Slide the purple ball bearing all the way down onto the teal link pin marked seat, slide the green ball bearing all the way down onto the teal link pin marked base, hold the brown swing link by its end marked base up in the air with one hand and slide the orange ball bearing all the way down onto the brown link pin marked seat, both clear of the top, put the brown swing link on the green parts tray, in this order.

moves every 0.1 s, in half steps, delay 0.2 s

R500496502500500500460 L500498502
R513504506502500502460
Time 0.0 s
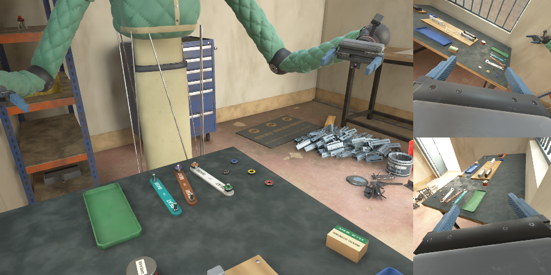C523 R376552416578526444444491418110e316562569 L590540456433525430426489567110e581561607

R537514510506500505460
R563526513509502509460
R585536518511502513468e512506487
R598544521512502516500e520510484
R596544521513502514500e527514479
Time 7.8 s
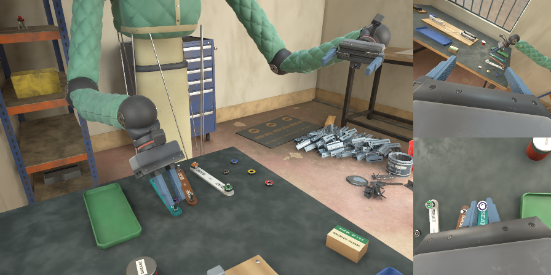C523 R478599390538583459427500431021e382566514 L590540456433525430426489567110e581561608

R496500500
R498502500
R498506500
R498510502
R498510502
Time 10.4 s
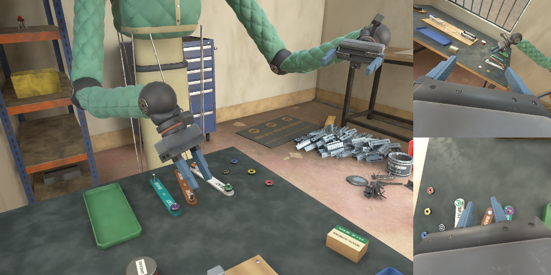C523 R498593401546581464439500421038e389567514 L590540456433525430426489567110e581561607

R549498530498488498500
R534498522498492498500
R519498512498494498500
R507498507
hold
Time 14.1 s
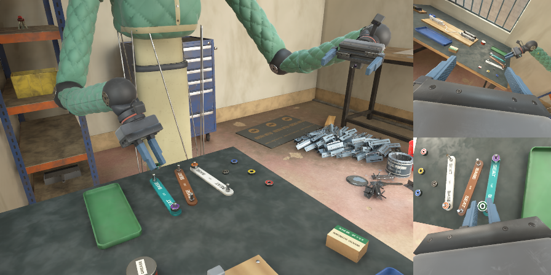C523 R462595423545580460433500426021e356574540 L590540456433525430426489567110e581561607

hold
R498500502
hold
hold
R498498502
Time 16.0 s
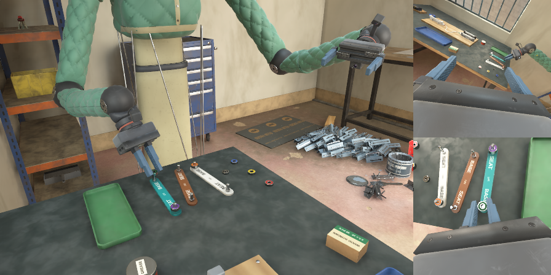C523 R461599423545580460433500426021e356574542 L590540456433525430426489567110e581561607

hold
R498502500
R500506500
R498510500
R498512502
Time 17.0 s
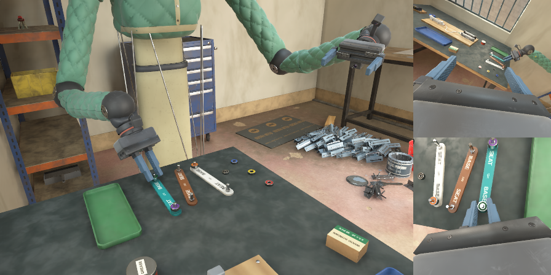C523 R461603423545580460433500426021e356575542 L590540456433525430426489567110e581561607

R498500502500500500517 L476508499502500496460
R498496502 L450522496505500493460
R498476502 L426534494507498491460
R500450498500498502500 L413540490509498489460
R507448491501488508500 L402546491512498487466
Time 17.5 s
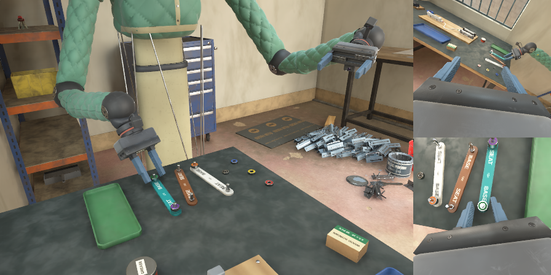C523 R461602423545580459433500426038e356574542 L582545455434530431426490566072e579563609

R516462484504478515500 L402548491512498485500
R523476476506472519500 L402550491512498485500
R527492477506470519500e525472418 L405546489512498487500
R525498477506468519500e529470423 L405546489512498487500
R523498478506468519500 L404544491512498485500
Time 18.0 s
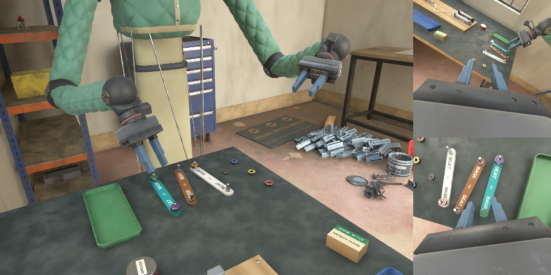C523 R466594418541586470448495415038e358568526 L557558451440545434423492564038e574566609

R523494476504468521500 L402544491512500485500
R525496479504470521500 L402546491512500487500
R525498477504470521500 L405546489512498487500
R527498477506468521500 L403548489512498485500
R525498477506468519500 L407544489512498485500
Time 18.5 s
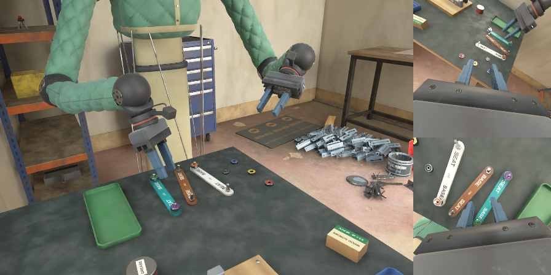C523 R472594412531594483475491403038e365560508 L532571448447558438422494562038e565570604

R525496477506470519500 L405544489512498485500
R525496479504470521500e557464442 L405544489512498487500
R527494479504468521500e563464443 L405546489514498487500
R527498479506468521500 L407544487514498485500
R525498477504470519500 L411540488512498485500e419516454
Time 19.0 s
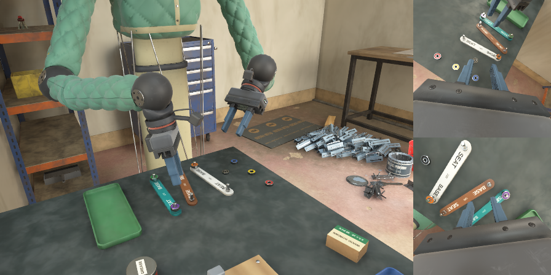C523 R479595406516599494506493400038e376550493 L507584444456571445420497560038e551575595

R524496481504474517500 L417538490510498487500e399520464
R516496484502478514500 L430532492507500491500e397518472
R513494489503484510500 L448522496507500493500e408514477
R509494495501488508500 L466514498505498494500e440506481
R504496498 L486504500e476500485
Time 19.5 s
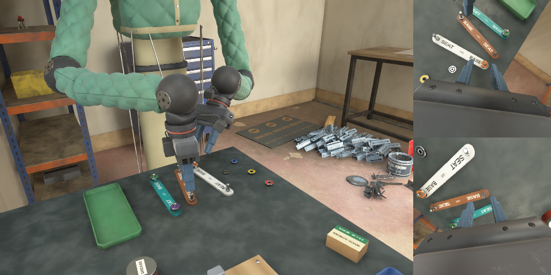C523 R485595400502600500528499404038e387542483 L487594440464580451419499559038e528580588

L498500502e493496487
hold
hold
hold
hold
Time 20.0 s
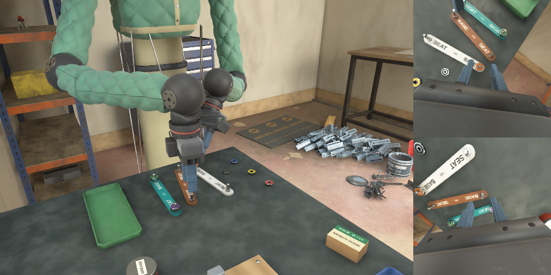C523 R485595400500600500531500405038e388541482 L485595440465580452419500559038e525580588

R502496502 L502494502
R504496504 L502494504
hold
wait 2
R502512500
R502528500
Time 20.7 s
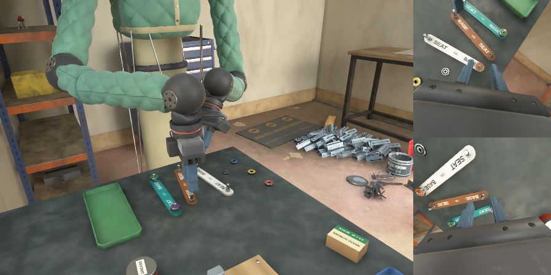C523 R486595400500600500530500405038e389541482 L486594440465580452419500559038e525580588

R502532502
R502526502
R500520502
R500516502
hold
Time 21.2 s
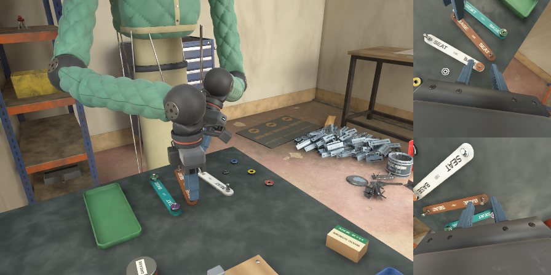C523 R486602400500600500530500405038e390542483 L486594440465580452419500559038e525580588

hold
R500496502
R500496502500500500462
hold
hold
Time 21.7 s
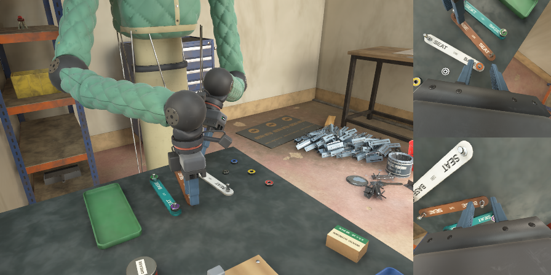C523 R486604400500600500530500405038e390542483 L486594440465580452419500559038e525580588

hold
hold
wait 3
R500482502
R500464502e511494493
R500442502500502500500e507490489
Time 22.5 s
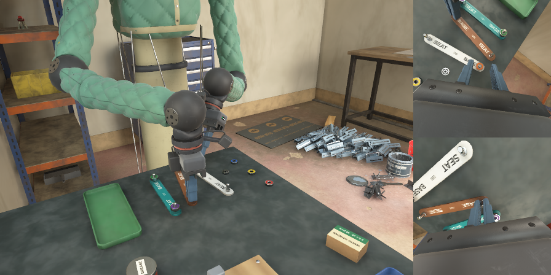C523 R486603400501600500530500405007e390542483 L486595440465580452419500559038e525580588

R494430503502504500500e504484486
R474430495502512500500
R457444491504522500500e478476481
R451460488504524500500e468472476 L500498502
R459470491504520500500e478476481
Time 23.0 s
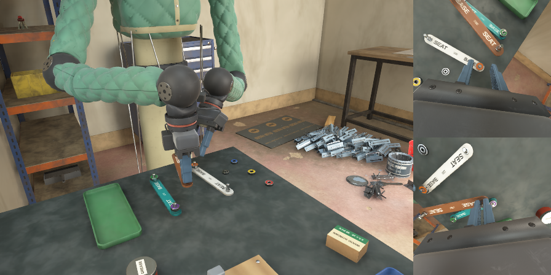C523 R481588399501600501522500402007e384539481 L486594440465580452419500559038e525580588

R467478492502516502500e489486489
R480484498502512502500
hold
hold
hold
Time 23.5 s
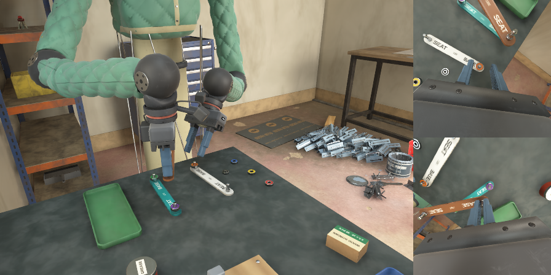C523 R474584396500600502509502400007e378536479 L485594440465580452419500559038e525580588

R500496502
L500498502
L498510496
L497522490
L497528492
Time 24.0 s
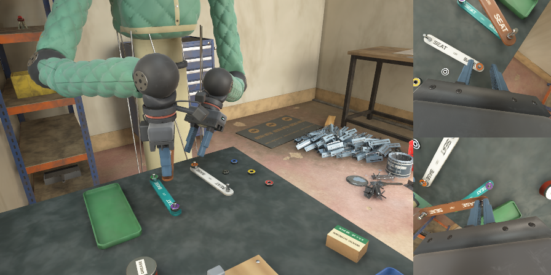C523 R473584396500600502509502400007e378536479 L485595440465580452419500559038e525580588

L500526498500500500500
L502522502
L502516502
L502508502
hold
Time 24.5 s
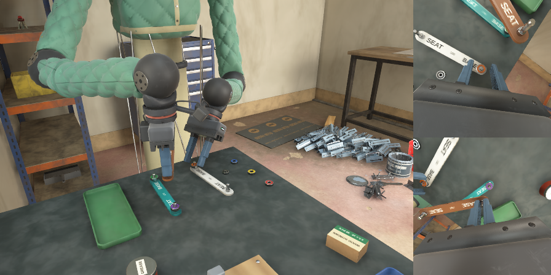C523 R474584396500600502509502400007e378536479 L485602438465580452419500559038e523580588

hold
L500498502500500500462
hold
hold
L502496502
hold
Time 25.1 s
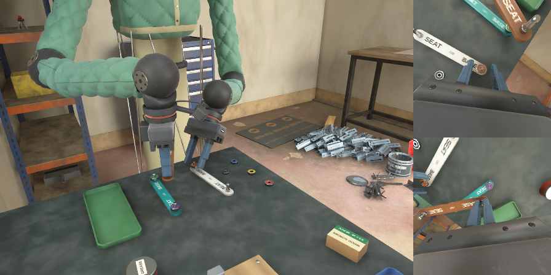C523 R473584396500600502509502400007e378536479 L485603438465581452419500559024e523580588

hold
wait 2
L502482502
L502464502e508494481
L502446502e509492477
L500432502e499494474
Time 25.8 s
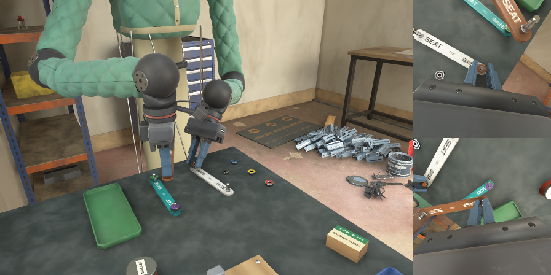C523 R474584396500600502509502400007e378536479 L485602438465581452419500559021e523580588

L500412502e461496469
L496398502e454494463
L474402495500504500500e470488448
L453420487500510498500
L436454479500514500500
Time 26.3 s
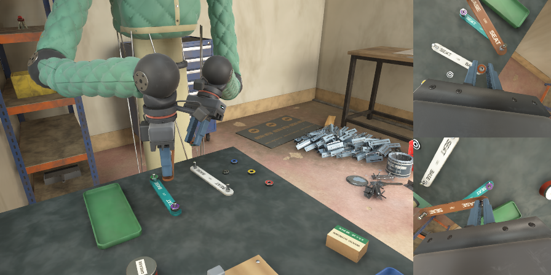C523 R474584396500600502509502400007e378536479 L485583438465580452419500559021e519579583

L432484478500514500500
L447510484500510500500
R500494504 L474522495500506500500
L492522501
R502494504 L498514504e505498494
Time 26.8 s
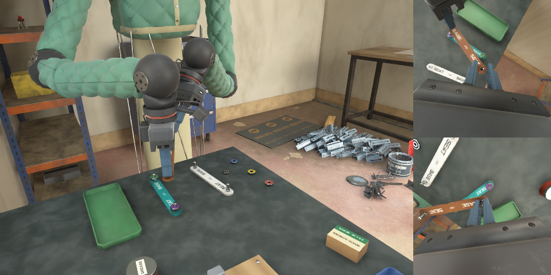C523 R474584396500600502509502400007e378536479 L470574432461581456425500567021e512577572

hold
L502500502
hold
R500496502
hold
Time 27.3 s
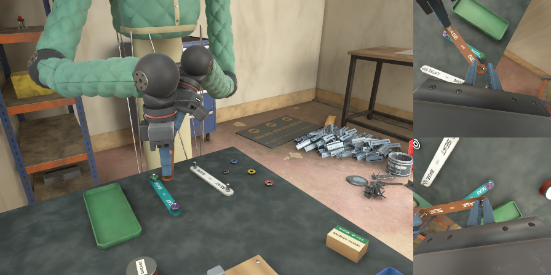C523 R474584396500600502509502400007e378537479 L469577432460581456426500567021e513577573

L502500502
L502502504
L502504504
hold
L502500502
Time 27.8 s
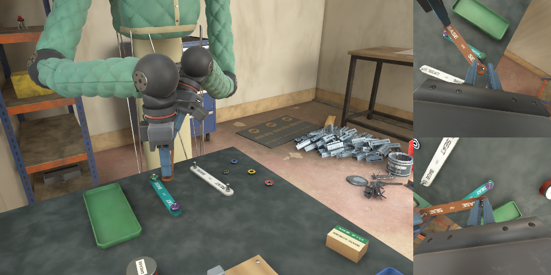C523 R473584396500600502509502400007e378537479 L469578432460581456426500567021e513577573

L504500502
hold
L502500504
L500500502
L500500500
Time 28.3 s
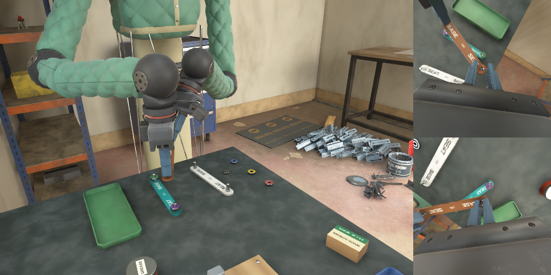C523 R473584396500600502509502400007e378537479 L469579432460581456426500567021e513577574

R502494502 L500498502
L502498504
L502500504
hold
hold
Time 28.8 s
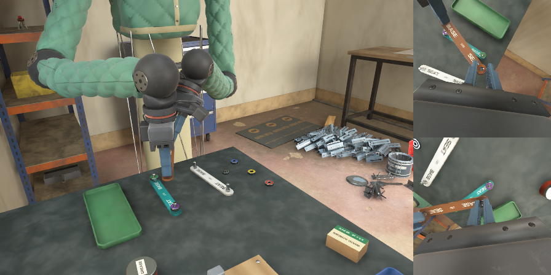C523 R473584396500600502509502400007e378537479 L469580432460581456426500567021e513577574

hold
L502500502
L502502504
R502494502502500500500 L502504502
L500504502
L500504502
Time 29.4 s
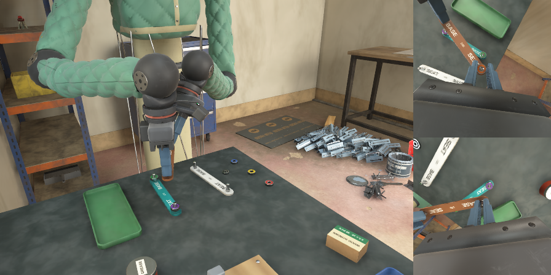C523 R473584396500600502509502400007e378536479 L469581432460581456426500567021e513577574

L502504504
R500496504 L502504504
L502504502
hold
L502500502
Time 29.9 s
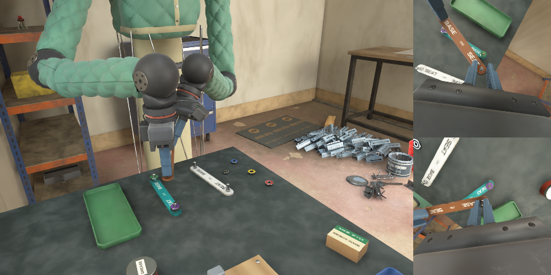C523 R473584396500600502509502400007e378536479 L469583432460581456426500567021e512578575

hold
hold
hold
L502498502500500500517
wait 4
L500496502
hold
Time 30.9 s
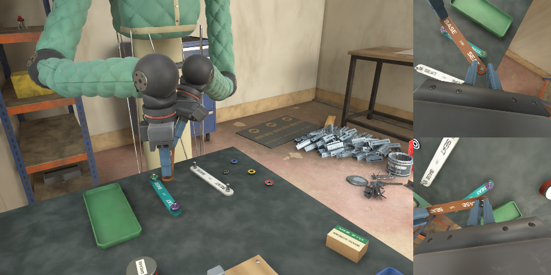C523 R473584396500600502509502400007e378536479 L469583432460581456426500567037e513578575

hold
L503486506
L509464511
L521446525e519496494
L537440543e532500506
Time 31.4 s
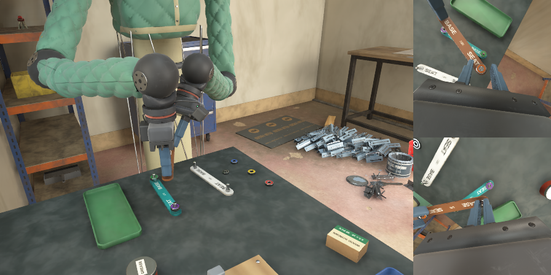C523 R473584396500600503509503400007e378536479 L470580433460581456426500567038e513578575

R493498495500496500500 L554442556e538504520
R478502483500490500500 L559450565e537506530
R458508465500480498500 L559460565e537506532
R439516451500472498500 L552466558e533504530
R428520441500466500500 L541474545e528502519
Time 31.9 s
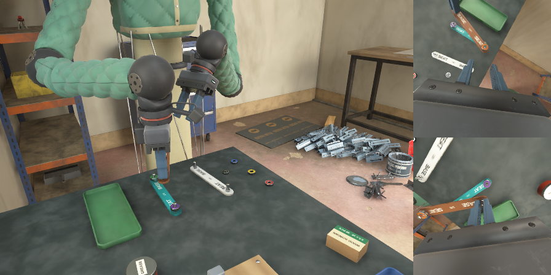C523 R469585392500600502517502401007e376535478 L482567447461581456426500567038e521579583

R426518441500466500500 L529482531
R437514449500470500500 L520488520
R446510458500476500500
R459506469500482500500
R472504481500488500500
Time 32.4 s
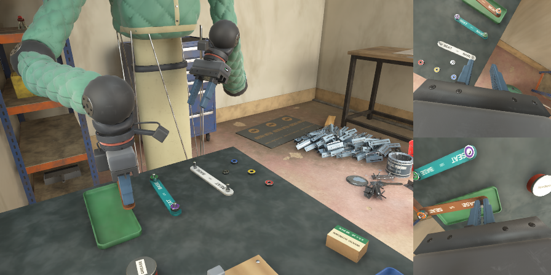C523 R452591377500600502543502410007e370528474 L489563454460581456426500567038e526580588

R483502490500492500500
R492498497
R498494502500498502500
R502494502
hold
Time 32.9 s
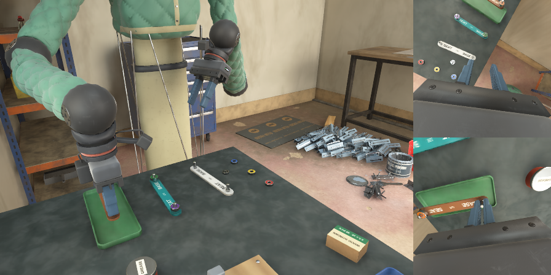C523 R448592374500600502549501413007e369527473 L489563454460581456426500567038e526580588

R504504502
R506522505
R507536505e538512502
R506538505e540512503
R504528504
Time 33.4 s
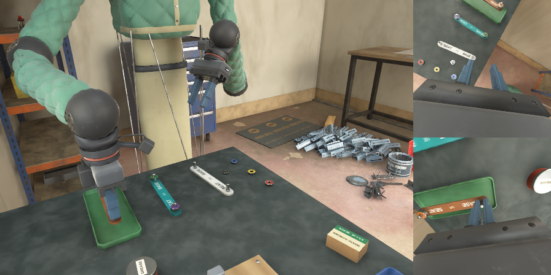C523 R448597374500600501549501413007e371528474 L489563454460581456426500567038e526580588

R502518504
R500508502
hold
hold
hold
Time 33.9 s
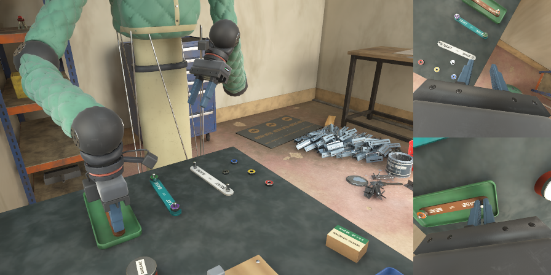C523 R449603374500600501549501413007e373530474 L489563454460581456426500567038e526580588

R502498504500498500531
hold
hold
hold
hold
hold
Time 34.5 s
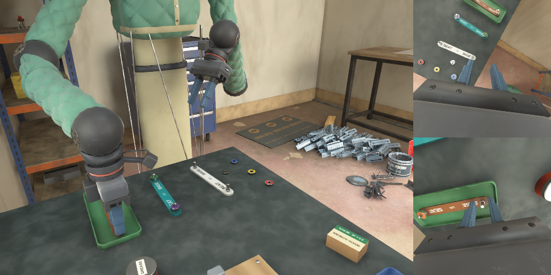C523 R449603374500600501550501414038e373530474 L489563454460581456426500567038e526580588

R500484502
R500464502
R500442502494502499500
R501430506486500496500
R499432508479500494500e463502510
R499440508473500493500e458510517
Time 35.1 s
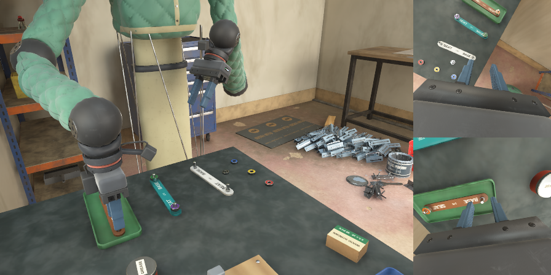C523 R449595374501600498550498413038e367528474 L489563454460581456426500567038e526580588

R499448508469500492500
R501452508469500492500
R499456508471500493500
R501462508475500493500
R501468506481500494500
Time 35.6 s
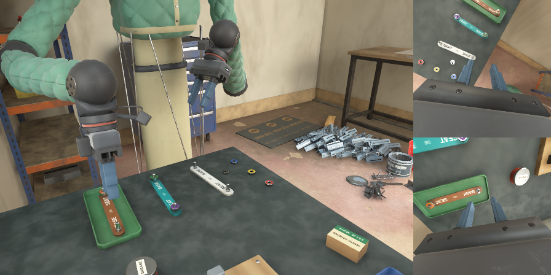C523 R448581376508596473549473417038e352530480 L488563454460581456426500567038e526580588

R502478504486500496500
R500486504492500497500
hold
hold
hold
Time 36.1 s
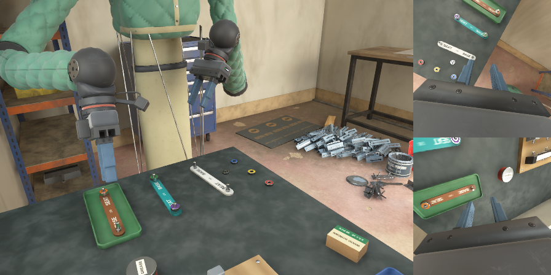C523 R448575377512591461547460421038e347530482 L488563454460581456426500567038e526580588

hold
hold
hold
hold
hold
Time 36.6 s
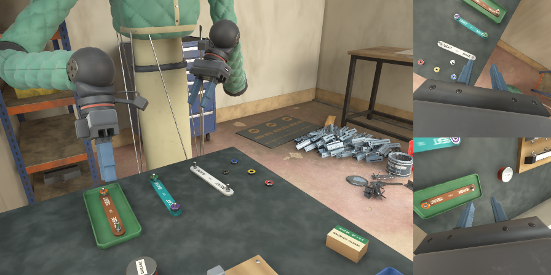C523 R448575377512591461547460421038e347530482 L488563454460581456426500567038e526580588

hold
hold
hold
hold
hold
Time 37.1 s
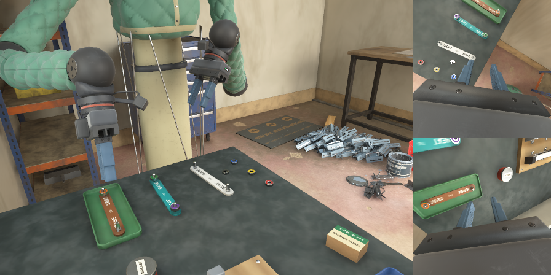C523 R448575377512591461547460421038e347530482 L488563454460581456426500567038e526580588

done
